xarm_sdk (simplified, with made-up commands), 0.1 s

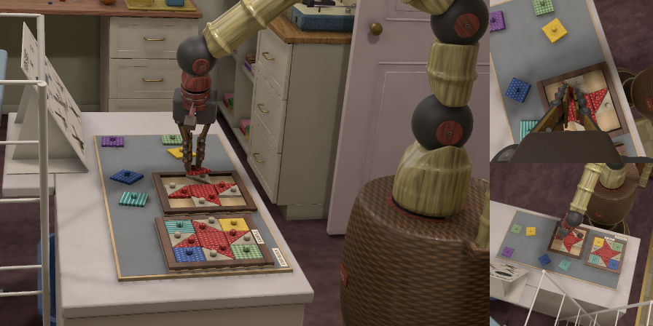R 545 -134 78, -5 -31 -95, -99 15 0, 8. Camera 698 1558 795, -15 -91 -39, -99 12 8
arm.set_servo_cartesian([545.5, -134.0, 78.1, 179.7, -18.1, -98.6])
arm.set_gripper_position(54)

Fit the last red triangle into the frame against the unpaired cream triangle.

arm.set_servo_cartesian([545.3, -134.6, 77.9, 179.7, -18.1, -98.6])
arm.set_gripper_position(48)
